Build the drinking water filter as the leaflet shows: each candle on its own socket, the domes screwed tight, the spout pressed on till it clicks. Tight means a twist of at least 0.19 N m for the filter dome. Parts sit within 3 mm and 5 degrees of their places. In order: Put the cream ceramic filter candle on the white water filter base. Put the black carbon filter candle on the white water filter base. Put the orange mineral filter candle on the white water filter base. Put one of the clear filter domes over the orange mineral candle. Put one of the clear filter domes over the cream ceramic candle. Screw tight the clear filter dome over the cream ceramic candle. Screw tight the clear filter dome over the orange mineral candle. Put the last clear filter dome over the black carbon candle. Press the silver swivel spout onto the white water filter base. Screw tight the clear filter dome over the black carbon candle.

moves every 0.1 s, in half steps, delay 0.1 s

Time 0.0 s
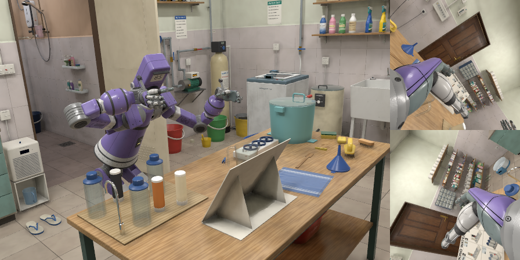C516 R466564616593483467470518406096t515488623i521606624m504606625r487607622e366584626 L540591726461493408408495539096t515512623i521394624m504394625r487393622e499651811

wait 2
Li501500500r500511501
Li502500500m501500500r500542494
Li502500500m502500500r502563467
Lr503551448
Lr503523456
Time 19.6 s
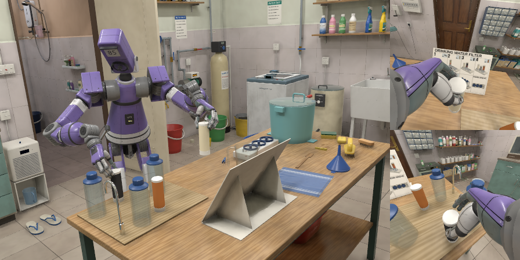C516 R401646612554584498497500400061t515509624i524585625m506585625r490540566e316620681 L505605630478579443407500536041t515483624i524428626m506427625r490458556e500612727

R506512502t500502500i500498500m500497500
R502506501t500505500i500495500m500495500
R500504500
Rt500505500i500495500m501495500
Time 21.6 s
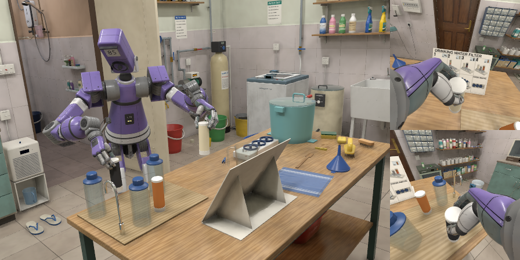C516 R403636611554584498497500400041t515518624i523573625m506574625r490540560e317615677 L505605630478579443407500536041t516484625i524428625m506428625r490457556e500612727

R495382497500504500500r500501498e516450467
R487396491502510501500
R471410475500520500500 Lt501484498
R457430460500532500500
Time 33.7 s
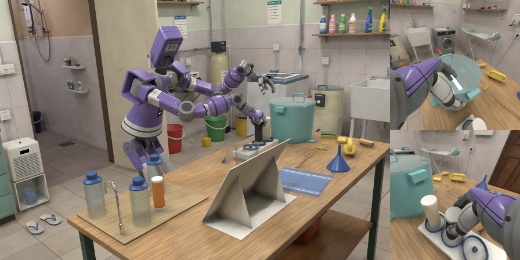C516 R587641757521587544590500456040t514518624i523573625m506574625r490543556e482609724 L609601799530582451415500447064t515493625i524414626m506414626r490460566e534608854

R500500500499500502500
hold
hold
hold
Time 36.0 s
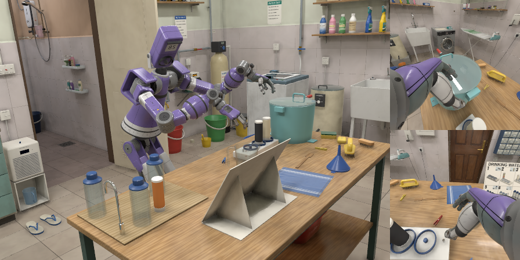C516 R553629714544586527552500414065t515507625i524586626m506586626r490540566e455615696 L609601799530582451415500447064t515493625i524414626m506414626r490460566e534608854

R449502387500540500500e452498471
R449500387501540498500e452494474
R445500389501540498500i500501500e451492476
R442500394500538500500
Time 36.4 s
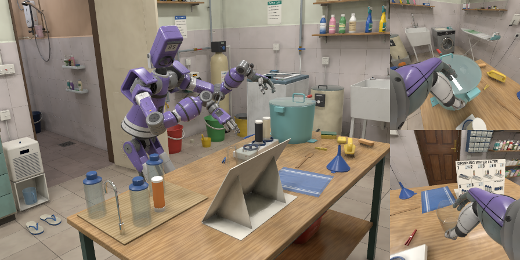C516 R543629693550585515528500404065t515507625i524586626m506586626r490540566e444614689 L609601799530582451415500447064t515493625i524414626m506414626r490460566e534608854

R436502392500538500500
R431500396498538499500
R424500402498536499500e446486480
R419498405498536499500e443482480
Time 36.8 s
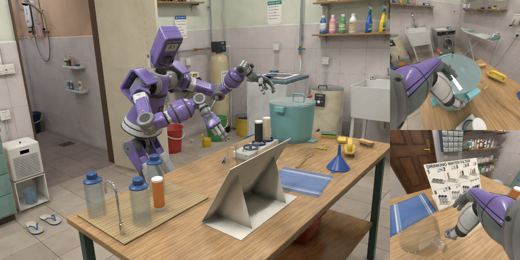C516 R528629667553585499497500400065t515507625i524587626m506586626r490540566e433613685 L609601799530582451415500447064t515493625i524414626m506414626r490460566e533608854

R414498409498538499500e444484483
R414500416500538500500e446484487
R408502419500538500500
R403498423498538499500
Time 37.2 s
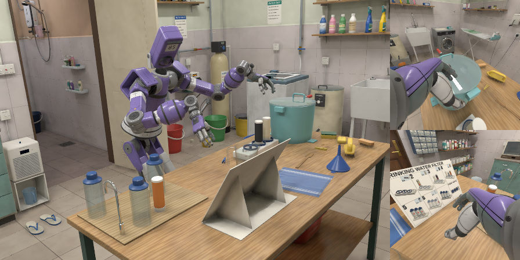C516 R510629647552584484470500405065t515507625i524587626m506586626r490540566e421609681 L609601799530582451415500447064t515493625i524414626m506414626r490460566e534608854

R400500431498538499500m501501500
R398498432498538499500
R400500433498538499500e447470495
R404500429498540499500e457470495
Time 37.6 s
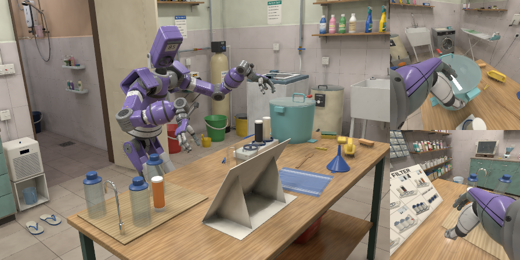C516 R488629632546583470445500416065t515507625i524587626m507587626r490540566e408605680 L609601799530582451415500447064t515493625i524414626m506414626r490460566e534608854

R410500423498540499500e472478498
R414500414500540500500e487486498
R420498408498540499500e502492497
R421502407497540501500e515500496
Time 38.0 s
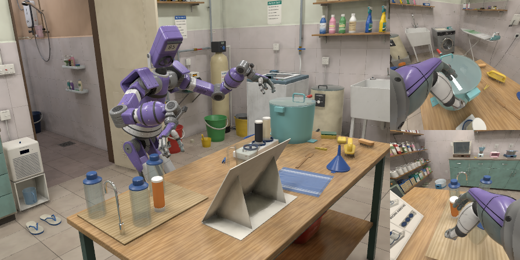C516 R469628614537583457424501435065t515507625i524587626m507587626r490540566e401600679 L609601799530582451415500447064t515493625i524414626m506414626r490460566e534608854

R426504410497538501500e525502495
R440514425498532499500
R453522441498526499500
R472528463499516502500
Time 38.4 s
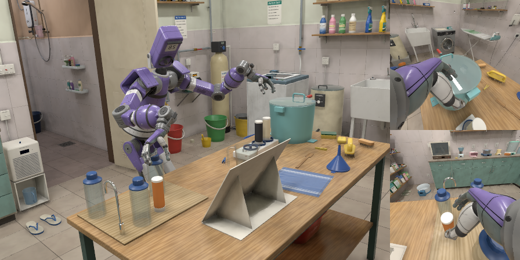C516 R453630596525582449410501457065t515507625i524587626m507587626r490540566e405600679 L609601799530582451415500447064t515493625i524414626m506414626r490460566e534608854

R488524482499506502500
R498516496499502502500
R500506500
hold
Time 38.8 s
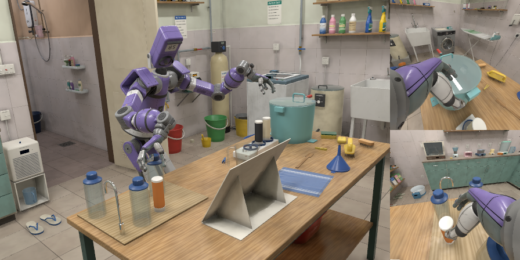C516 R450635593522582447407500462065t515507625i524587626m507587626r490540566e409602679 L609601799530582451415500447064t515493625i524414626m506414626r490460566e534608854

hold
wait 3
R502508497498500499500
R503516492
R505530489497500498500
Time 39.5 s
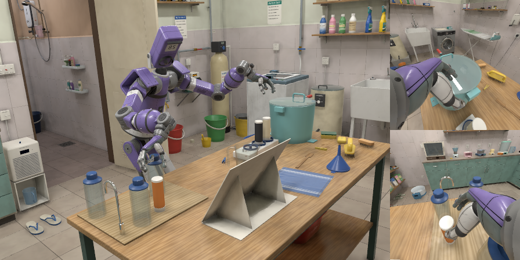C516 R451636592522582446407500462065t515507625i524587626m507587626r490540566e409602679 L609601799530582451415500447064t515493625i524414626m506414626r490460566e534608854

R507538486495500497500t500501500i500499500m500499500
R507542483496500499500t500504500m500498500
R507536483t500502500
R507532486t500502500
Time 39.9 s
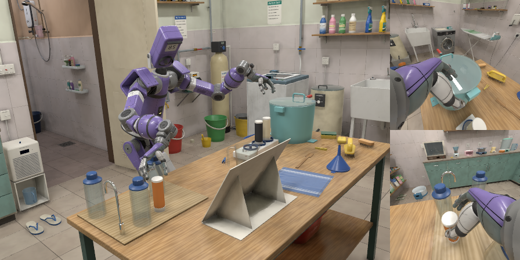C516 R452643589523580444407500462063t515509625i524586626m507586626r490540566e412606680 L609601799530582451415500447064t515493625i524414626m506414626r490460566e534608854

R507530486t500507500i500496500m500496499r500500499
R505520489498500499500t499500500i500501500m500499500r500500501
R502512494t500505500i500498500m500497500r500500499
R499506497t500501500r500500501
